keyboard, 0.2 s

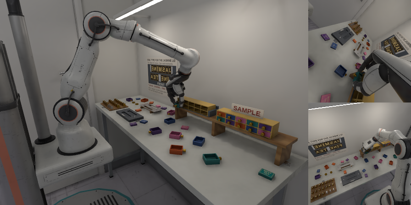R 125 289 960, 20 97 12, -53 0 85, 19, tips 22 39 176, 22 95 178, 9 64 89, -15 60 80, -31 59 73. Base. Camera 405, -1 28 96, 100 4 0

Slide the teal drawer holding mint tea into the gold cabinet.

> thumb -1 -9 2 index -1 9 2
